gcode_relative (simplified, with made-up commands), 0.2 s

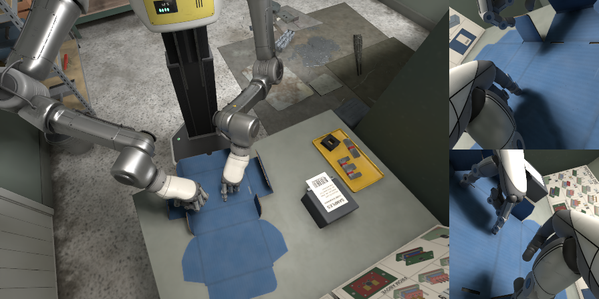R 665 -93 85, 25 4 -97, 26 96 11, 16, tips 16 27 122, 18 70 124, 7 47 80, -11 43 71. L 597 41 14, 1 0 -100, -86 51 -1, 75, tips 9 12 132, 17 -110 135, 7 -47 80, -11 -44 71. Base. Camera 896 -21 766, -51 9 -86, 22 97 -3

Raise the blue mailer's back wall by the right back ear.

T1 G91 G1 X28.8 Y-12.9 Z1.5 A-3.5 B-0.4 C7.3 S5.0
T1 M100 (thumb) 0.2 3.9 -0.9
T1 M100 (index) 0.8 -4.0 -2.3
T1 M100 (middle) 0.0 0.0 -1.1
T2 G91 G1 X0.0 Y0.0 Z0.0 A0.0 B0.0 C0.0 S59.8
T2 M100 (index) -1.2 -0.6 0.0
